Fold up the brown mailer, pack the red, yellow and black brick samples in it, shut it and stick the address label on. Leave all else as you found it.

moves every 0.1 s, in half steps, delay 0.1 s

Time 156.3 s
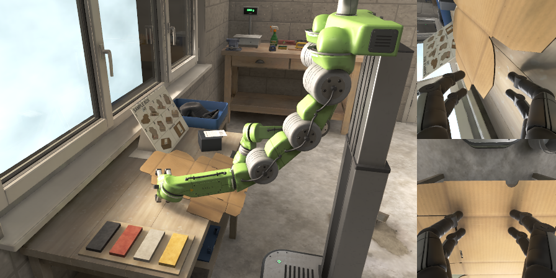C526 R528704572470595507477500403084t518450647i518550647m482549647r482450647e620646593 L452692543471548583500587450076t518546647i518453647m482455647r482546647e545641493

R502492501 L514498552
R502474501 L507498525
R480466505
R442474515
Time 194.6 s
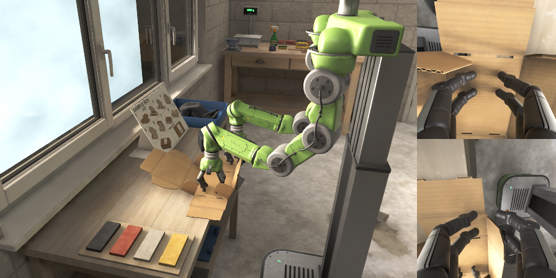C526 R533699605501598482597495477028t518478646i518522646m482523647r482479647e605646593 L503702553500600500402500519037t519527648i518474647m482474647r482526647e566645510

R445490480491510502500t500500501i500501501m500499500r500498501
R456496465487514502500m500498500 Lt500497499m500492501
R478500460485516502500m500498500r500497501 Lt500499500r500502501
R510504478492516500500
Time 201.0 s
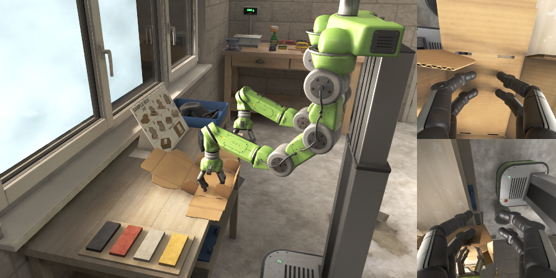C526 R539686613494594466597497476045t519469647i518530646m482530647r482471646e608641594 L503703553500600500402500519035t519525647i518474646m482476646r482525647e567645510

R429482486498496506500 Li500500502m500496501
R437486488499518498500
R454490493496534491500r500499500 Lm500496501
R472494496496548484500
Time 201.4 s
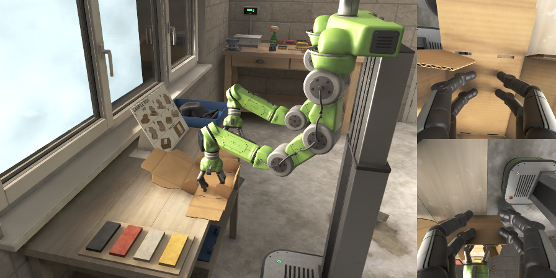C526 R526682610491593464597499475045t519469647i518530646m482531647r482471646e599640598 L503703553500600500402500519036t519525647i518474647m482475647r482525647e566645510

R484496498495556480500r500498500
R492494506496562478500 Li500501502
R496488515496562476500
R501482534501562475500
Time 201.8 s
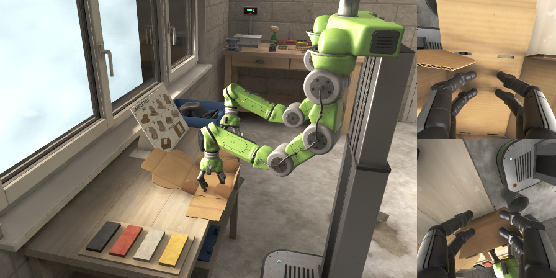C526 R523681610491593465577484438045t519469647i518530646m482531647r482470646e596638599 L503702553500600500402500519035t519525647i518474647m482475647r482525647e566645510

R504474553508562473500t500502500i500499500m500498500r500501500 Li500501502
R496472549516564473500t500505500i500496500m500495500r500505500
R484474529524564476500m500495500
R460480487525562478500t500505500i500496500m500495500r500505500 Li500502501
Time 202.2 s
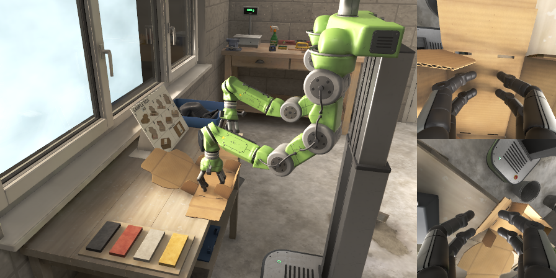C526 R523675620494597475537479409039t519472647i518528646m482528647r482472646e594631601 L503702553500600500402500519035t519525647i518474647m482474647r482525647e566645510

R438486447524558482500t500505500i500496500m500495500r500504500
R423502426518548480500i500496500r500504500
R417518426512538481500t500506498i500492498m500491497r500509498
R414528430506534481500t499500500i500500501m500499500r500501500e406480486 Lr500496500e505504495
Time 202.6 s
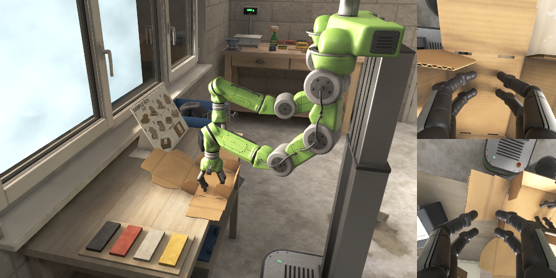C526 R510674610503600491497492400029t519478646i518523646m482522647r482477646e584626598 L504702553500600500402500519035t519525647i518474647m482474647r482525647e566645510

R417528433505532483500i500500501r500500501 Lm500498500
R445518453503522488500t500498501
hold
R499502498 Li500503501m500499500
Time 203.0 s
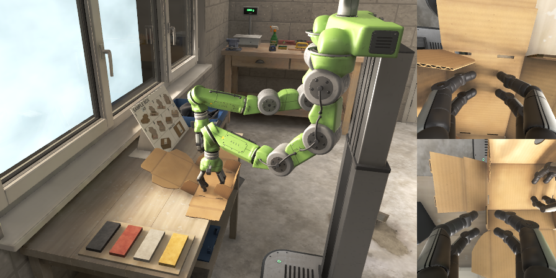C526 R496679598513599494478497403028t518478646i518522647m482521646r482478647e565621595 L503703553501600500402501519036t519525647i518474647m482473647r482525646e566645510

hold
R499502502t500501500i500499500m500499500r500501500 Lt500499500i500503501m500500501
R484514506496498491500 Li500503501
R464528508491498479500
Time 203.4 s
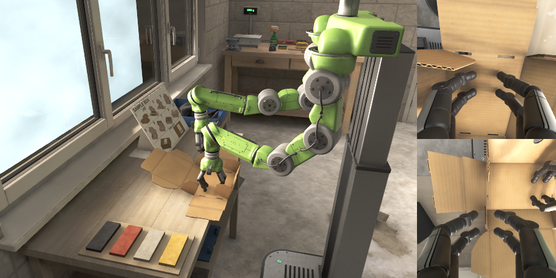C526 R496679598513599493478496403027t519479646i518522647m482521646r482479647e565621595 L504703553500600500402500519035t519525647i518474647m482474647r482526646e566645510

R460534509491498473500i500499500r500502500
R473540507494498477500t500505498i500491497m500492497r500509497
R491544504496498484500t500502500i500498500m500498500r500502500 Lm500500501
R507546498496498491500t500506498i500491497m500492497r500509497 Lt500501500m500501500
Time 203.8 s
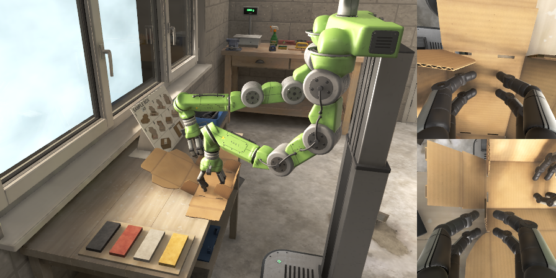C526 R491687599531594488479495402020t519481646i518517645m482517645r482483646e548613598 L503703553501600500402501519034t519524646i518474647m482474647r482525646e567645510

R512542495498500493500t500498501i500502501m500503501r500498501
R507526498t500503501i500497501m500498501r500503501
Rr500502502 Lm500501500
Ri500497501
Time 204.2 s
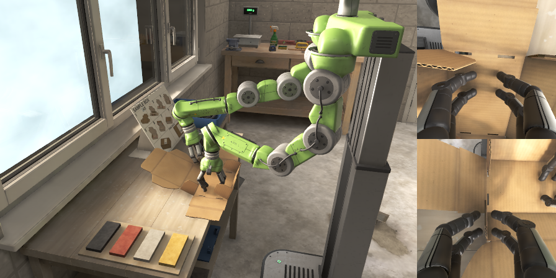C526 R492694599536593487479495402016t519483646i518515646m482516646r482485646e543613598 L504703553501600500402500519035t519525646i518475647m482474647r482526646e567645510

Rt500505500i500495500m500496500r500505500 Li500503500m500502500
Rt500505500i500495500m500496500r500506499
Rt500505500i500495500m500496500r500506499 Lr500495500
Rt500505500i500495500m500496500r500505500
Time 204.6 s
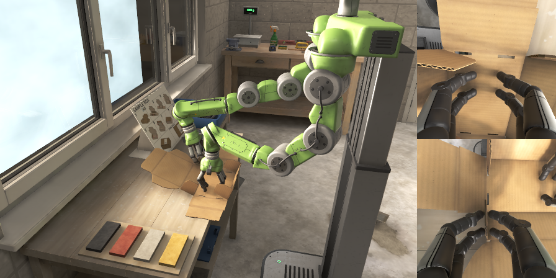C526 R492694599535593487479495402005t519489647i518510647m482512646r482491647e543613598 L504703553500600500402500519035t519525646i518475646m482474647r482526646e567645510

Rt500505500i500495500m500496500r500502500
Rt500505500i500499500m500496500r500499500
Rt500500499m500495500 Li500504501m500503501
Rt500511494i500483491m500486493r500517492
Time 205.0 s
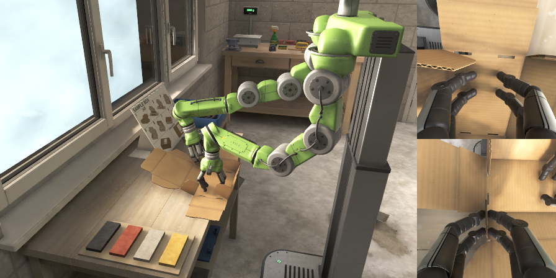C526 R492694599535593487479495402000t519493647i518509648m482509647r482492647e543613598 L504703553500600500402500519035t519525646i518475646m482474646r482526646e567645510

Rt500523486i500465478m500469480r500534479
Rt500533477i500455463m500458465r500545464 Lm500503500
Rr500544464
Ri500456464 Lr500494500
Rr500543465
hold
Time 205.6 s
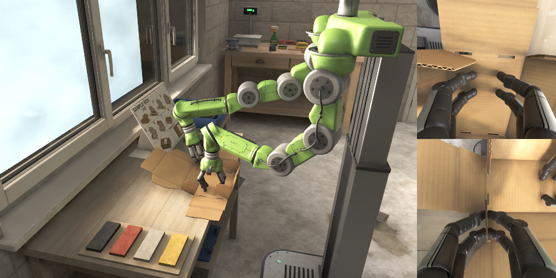C526 R492694599535593487479495402000t519495645i518507646m482507645r482495646e543613598 L504703553501600500402501519034t519525646i518475647m482474647r482526647e567645510

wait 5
Lr500493500
R500500500501500504500 Lm500504499
R507498498504500514500
R514496496507500525500
R518496495510500532500 Li500504500m500499500
